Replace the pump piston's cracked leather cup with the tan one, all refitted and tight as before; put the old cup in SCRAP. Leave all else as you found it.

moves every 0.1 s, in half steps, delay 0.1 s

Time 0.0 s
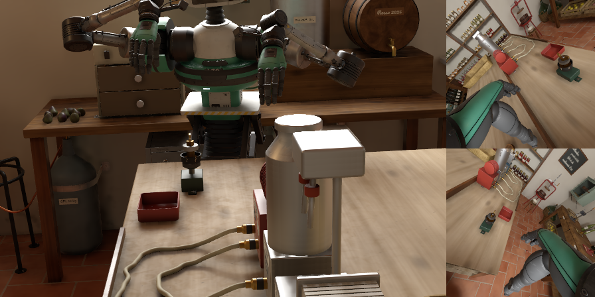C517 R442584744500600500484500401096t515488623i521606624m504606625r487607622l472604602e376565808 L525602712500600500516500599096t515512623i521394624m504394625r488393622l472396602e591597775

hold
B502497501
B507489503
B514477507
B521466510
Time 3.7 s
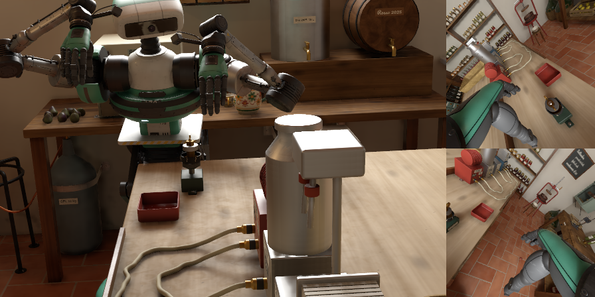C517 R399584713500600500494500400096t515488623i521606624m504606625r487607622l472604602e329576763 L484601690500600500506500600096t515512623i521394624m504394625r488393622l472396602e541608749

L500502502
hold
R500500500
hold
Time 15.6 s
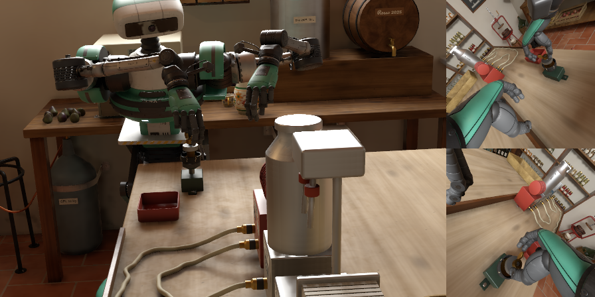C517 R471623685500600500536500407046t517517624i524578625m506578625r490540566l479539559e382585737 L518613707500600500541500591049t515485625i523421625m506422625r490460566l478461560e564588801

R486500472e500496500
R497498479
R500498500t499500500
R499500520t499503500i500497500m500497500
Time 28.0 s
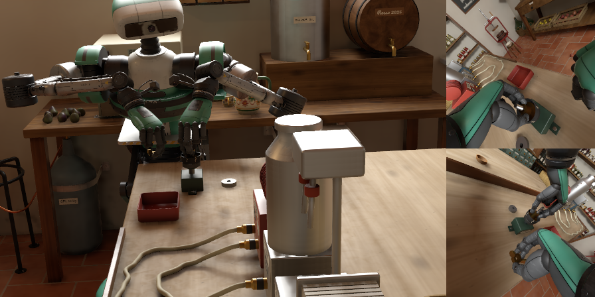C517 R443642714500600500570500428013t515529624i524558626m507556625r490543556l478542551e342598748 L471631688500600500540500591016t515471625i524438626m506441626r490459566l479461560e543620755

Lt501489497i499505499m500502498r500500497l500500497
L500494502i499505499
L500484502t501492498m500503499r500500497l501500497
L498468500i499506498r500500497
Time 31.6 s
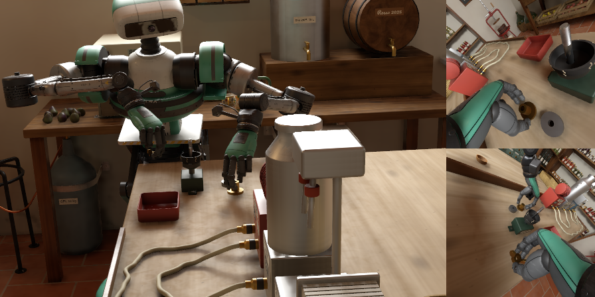C517 R443642715500600500570500428012t515529624i523558626m506556625r490543556l478542551e342598748 L501651674500600500541500591040t515480624i524426626m506426625r490459562l479461558e552622767

Lr500500502
Lr500500502
L500498500
L500496500
L500490502
L500482502
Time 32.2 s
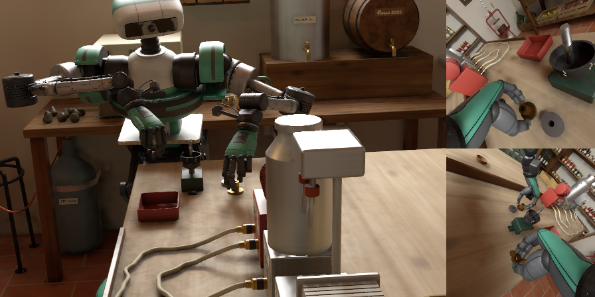C517 R443642714500600500570500428012t515529624i523558626m506556625r490543556l478542551e342598748 L501651674500600500541500591040t515481624i524426626m506426625r490459566l478461560e552622767

L500470500
L496460501t500503500i500497500m500497501
L486446507t500509500i500491500m500491501
L470434514t500511500i500489500m500489500
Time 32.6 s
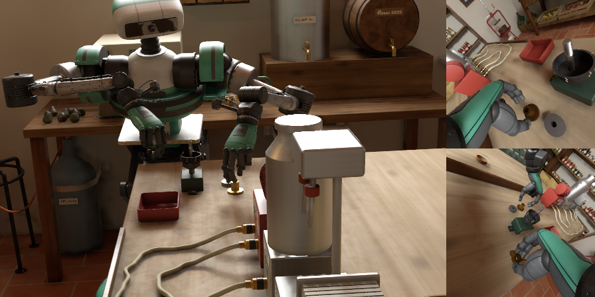C517 R443642714500600500570500428012t515529624i523558626m506556625r490543556l478542551e342598748 L500645674500600500540500591041t515481624i524425626m506425625r490459566l478461560e551620766

L452422522
L438418529e481480465
L429418533
L427426533
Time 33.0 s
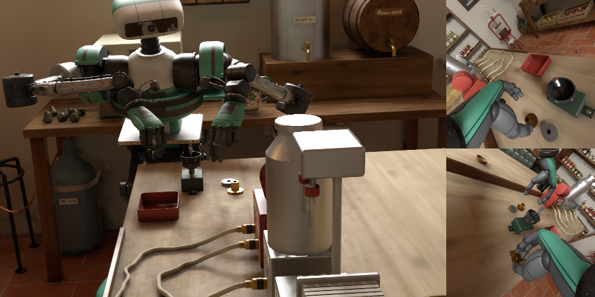C517 R443642714500600500570500428012t515529624i523558626m506556625r490543556l478542551e342598748 L491629679500600500540500591062t515492625i524414626m506414625r490459566l478461560e549617760

L427444535
L431466532
L447492525
Rt500508498i499493498m501499500 L465514517
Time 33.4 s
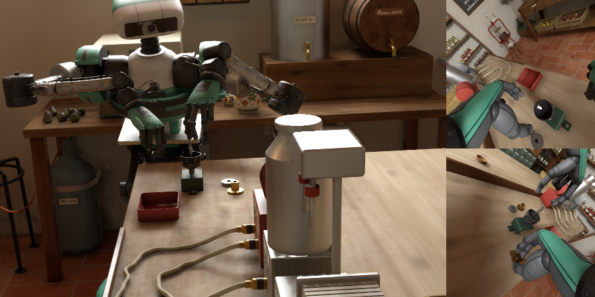C517 R443642714500600500570500428012t515529624i523558626m506556625r490543556l478542551e342598748 L476617686500600500540500592063t515492624i524414626m506414625r490459566l478461560e542615752

L484544509
L495564503
L502566500
Rt502507498i499494498 L502556500t500495500i500502500m500503500
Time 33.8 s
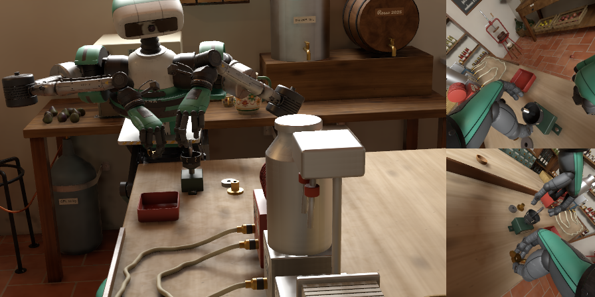C517 R443642715500600500570500428013t514529624i524558626m507556626r490543556l478542551e342598748 L471625688500600500540500592063t515492624i524414626m506414625r490459566l478461560e542618753

L500538500t500493500i500504500m500505500
L500520500m500505500
L500508502t500496500i500504500m500505500
Lt500501500i500505500m500505500
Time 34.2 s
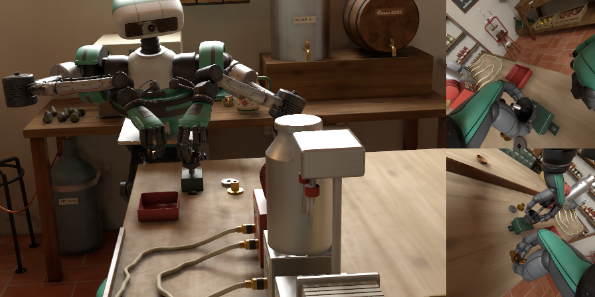C517 R443642715500600500570500428013t515529624i524558626m507556625r490543556l478542551e342598748 L471634688500600500540500591054t515487625i524418626m506419625r490459566l478461560e543621756

Li500501500m501500500
Lt501495500m500501500l500500499
Lt501489499i500501499m500502499r500500498l501500498
Lt501488499i500505500m500505499r500500497l501500497
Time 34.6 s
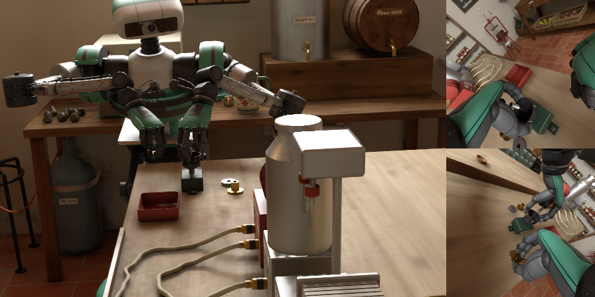C517 R443642715500600500570500428013t515529624i524558626m507556625r490543556l478542551e342598748 L471634688500600500540500591053t515488625i524419626m506420625r490459566l478461560e543622756

L500496500i500506500m500506499r500500497
L500488500t500489499i499508500m500507499r500500497l501500497
L500476500m500507499r500500497
L500462500r500500497l500500498
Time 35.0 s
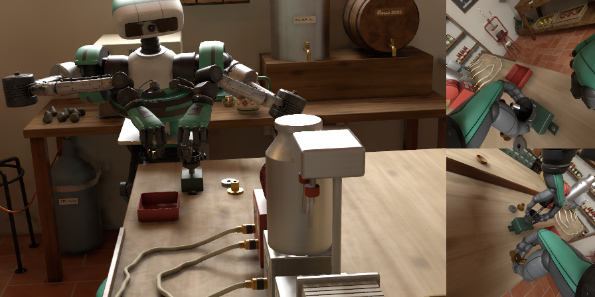C517 R443642714500600500570500428013t515529624i524558626m507556625r490543556l478542551e342598748 L471634688500600500540500591049t515485624i524421626m506421625r490459562l479461556e543621756

L500452500t501488498i500506499r500500497l500500498
L500448500
L500448500r500499497l500499498
L500448500e491474484
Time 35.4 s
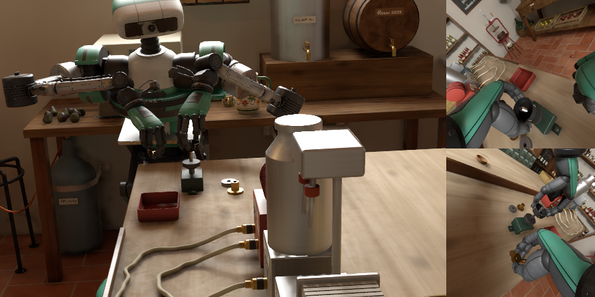C517 R443642715500600500570500428013t515529624i524558626m507556625r490543556l478542551e342598748 L471624688500600500540500592048t515485624i524421626m507422625r490460559l479461554e541618752

L498452498
L494462490r499499499l500499499
L489474477
L481484457
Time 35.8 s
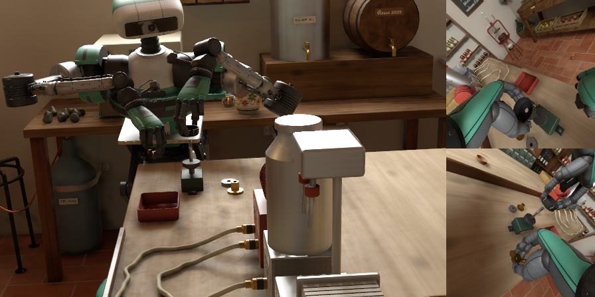C517 R443642715500600500570500428013t515529624i524558626m507556625r490543556l478542551e342598748 L471615687500600500540500591048t515485624i524422625m507422625r490458557l479460552e539614749

L474492441
Rt502507499m499498499 L467502429
L465512420
L465530420
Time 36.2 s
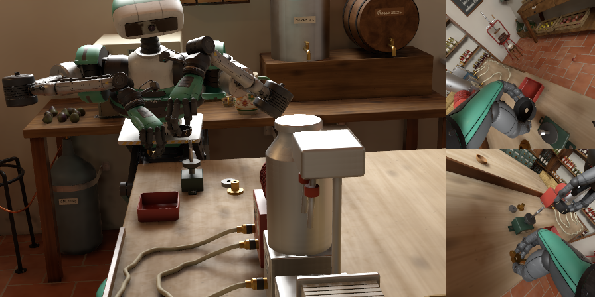C517 R443642715500600500570500428013t515529624i524558626m506556625r490543556l478542551e342598748 L465613675500600501540499591048t515485624i524422625m507422625r490458556l478459551e530612741

L468548425
L470566432
L473576438
L473580438
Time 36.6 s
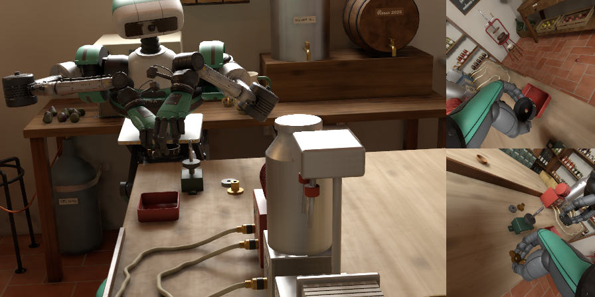C517 R443642714500600500570500428013t515529624i524558626m506555625r490543556l478542551e342598748 L458622659500600501541499591048t515485624i524421625m507422625r490458556l478459551e519612736

L474574441
L480560454
L486542472
L495520487
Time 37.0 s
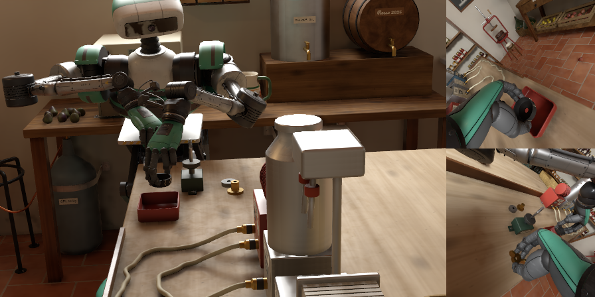C517 R443642714500600500570500428013t515529624i524558626m506555625r490543556l478542551e342598748 L453637647500600501541499591048t515485624i524421625m507422625r490458556l478459551e510616734

L499504496
hold
L500500502
hold
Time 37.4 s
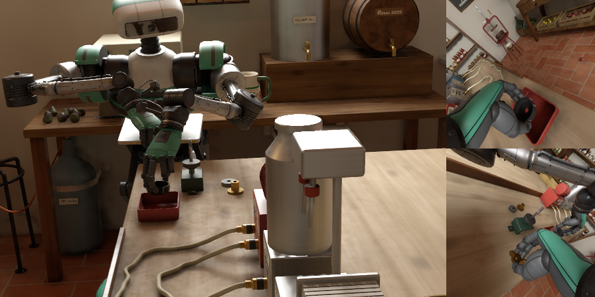C517 R443642715500600500570500428013t515529624i524558626m506555625r490543556l478542551e342598748 L452640645500600500541500591048t515485624i524422625m507422625r490458556l478459551e508616733

hold
L500500500
L502508500
L502520500
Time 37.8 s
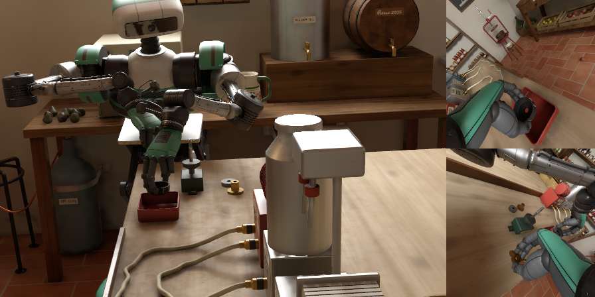C517 R443642715500600500570500428013t515529624i524558626m506555625r490543556l478542551e342598748 L452640645500600500540500591048t515485624i524422625m507422625r490458556l478459551e508616734

L502532498e507510504
L500538500
L500540500
L500536502t500492499i499504499m500504499r500499499l500499500
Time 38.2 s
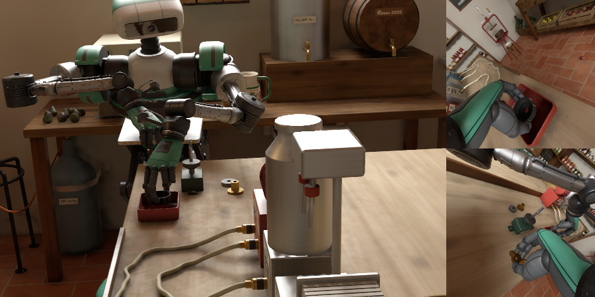C517 R443642714500600500570500428013t515529624i524558626m506555625r490543556l478542551e342598748 L453647645500600500541500591048t515485624i524421625m507422625r490458556l478459551e509619734

Rm501500500 L502526502t500497500i500501500m500501500r500499500l500499500
L502514500t500501500i500499500m500499500r500501500l500501500
L500506500t500501500i500499500m500499500r500501500l500501500
Lt500501500i500498500m500498500
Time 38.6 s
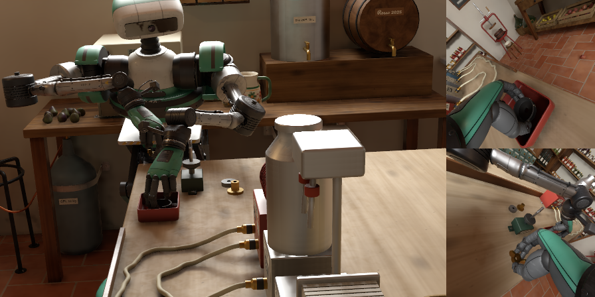C517 R443642714500600500570500428013t515529624i524558626m507556625r490543556l478542551e342598748 L453652645500600500540500591051t515487624i524420625m507421625r490458556l478459551e510621735

Lt500502500i500498500m500498500
Lt500503500i500497500m500497500
hold
Lm500498500r500501504l501501502
L500496500r500501503l501501505
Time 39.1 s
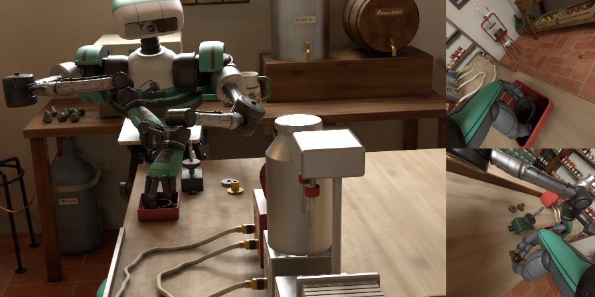C517 R443642714500600500570500428013t515529624i524558626m507556625r490543556l478542551e342598748 L453653645500600500540500591058t514490624i524417625m507418625r490459556l478459551e510622735

L500486500r500501506
L500474500r500500505
L500456500r500501503l500500502
L502440502t500502500i500498500m500497500r500500502
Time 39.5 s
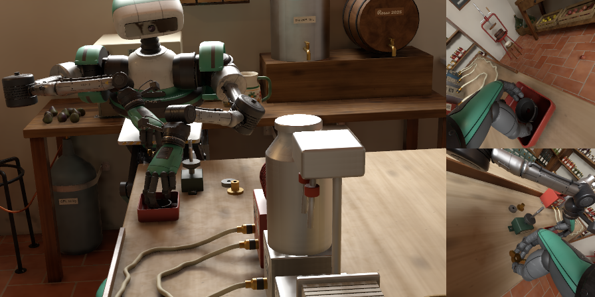C517 R443642714500600500570500428013t516529624i524558626m507556625r490543556l478542551e342598748 L453649645500600500540500591058t515490624i524417625m507417625r490460563l478460556e510621735

L513434507t500503500i500497500r500500502l500500502
L527436514
L550444524r500500502
L568454534l501500501e563490520
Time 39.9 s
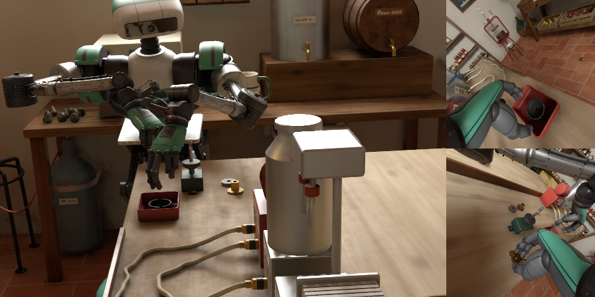C517 R443642714500600500570500428013t516529624i524558626m507556625r490543556l478542551e342598748 L457636647500600500540500591063t514492624i524414625m507414625r490460565l478460558e511616734

L587472542
L598486549
L602496550
L602498550
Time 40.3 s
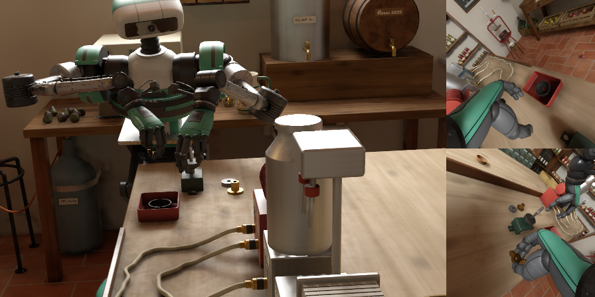C517 R443642715500600500570500428013t516529624i524558626m507556625r490543556l478542551e342598748 L476630656500600499540501592064t514493624i524414625m507414625r490460566l479460559e527616741

L602500550l500501500
L603500550
L603500550
L601500552e565482576
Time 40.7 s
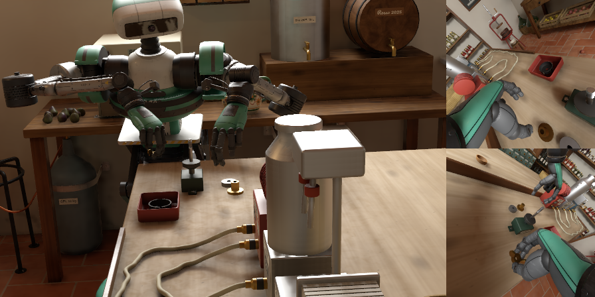C517 R443642714500600500570500428013t516529624i524558626m507556625r490543556l478542551e342598748 L497630667500600499540501591064t514493624i524414625m507414625r490460566l479461559e543617754

L601500552e560474579
L602500550e554468580
L602500550
L602500550
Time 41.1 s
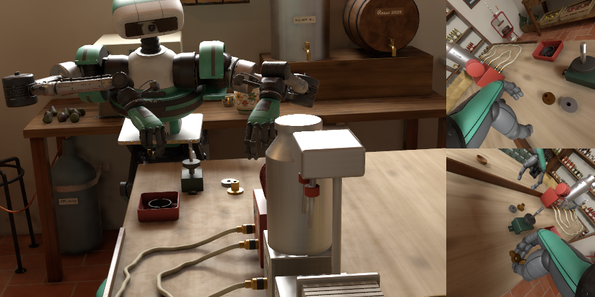C517 R443642715500600500570500428013t516529624i524558626m507556625r490543556l478542551e342598748 L519630678500600500540500591064t514493624i524414625m507414625r490460566l479461559e556612771

L602498550
L602500550
L602498550
L602500550
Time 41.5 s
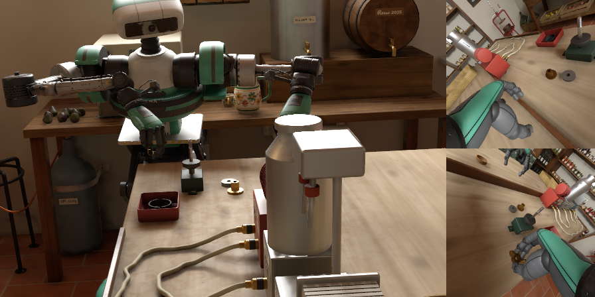C517 R443642715500600500570500428013t516529624i524558626m507556625r490543556l478542551e342598748 L541630688500600500541500591064t514493624i524414625m507414625r490460566l479461559e564599789

L602500550
L602504550
L600510549
L596522548
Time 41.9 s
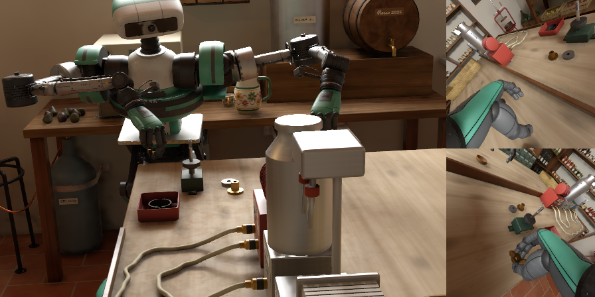C517 R443642715500600500570500428013t516529624i524558626m507556625r490543556l478542551e342598748 L563631699500600500541500591064t514493624i524414625m507414625r490460566l479461559e564585802

L588542545
L577556538
L557552529
L537538519
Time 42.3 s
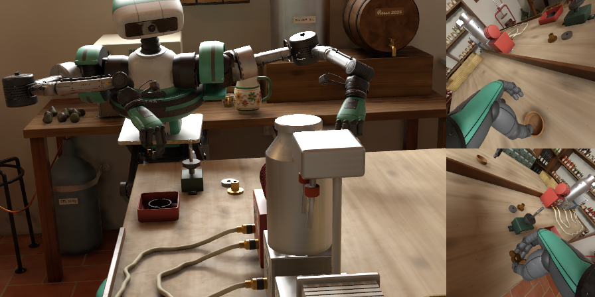C517 R443642715500600500570500428013t516529624i524558626m507556625r490543556l478542551e342598748 L581640708500600500541500591064t514493624i524414625m507414625r490460566l479461559e563584806

L518520510
hold
hold
hold
hold
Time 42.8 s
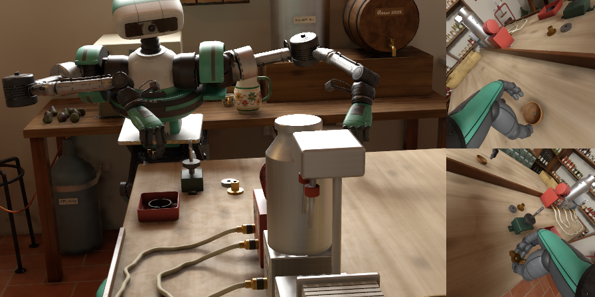C517 R443642715500600500570500428013t516529624i524558626m507556625r490543556l478542551e342598748 L584644710500600500541500591064t514493624i524414625m507414625r490460566l479461559e563585806

L499510504
L498524508
L498536508
L499542504t501497500i500503500m500503500
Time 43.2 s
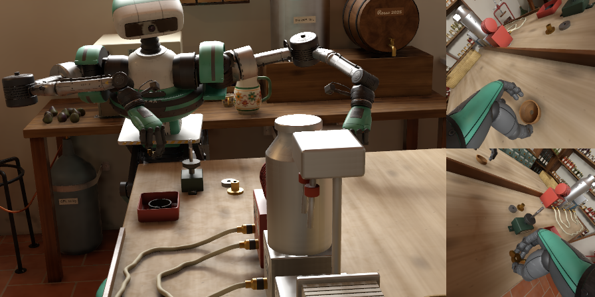C517 R443642715500600500570500428013t516529624i524558626m507556625r490543556l478542551e342598748 L584648711500600500541500591064t514493624i524414625m507414625r490460566l479461559e563585806

L498534500t501494500i500505500m500505500
L498520500i500505500m500505500
L500508500t500495500i500505500m500505500
Lt500496500i500505500m500505500
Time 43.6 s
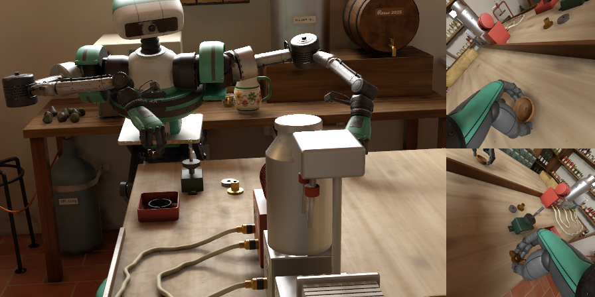C517 R443642714500600500570500428013t516529624i524558626m507556625r490543556l478542551e342598748 L584654711500600500541500591054t515488624i524419625m507419625r490460566l479461559e564586806

Lt500501500i499500500m500505500
Lt500497500i500501500m500501500
Lt500492500i500503500m500501500r500499498l500499499
Lt501486499i500505500m499503499r500500497l501500497
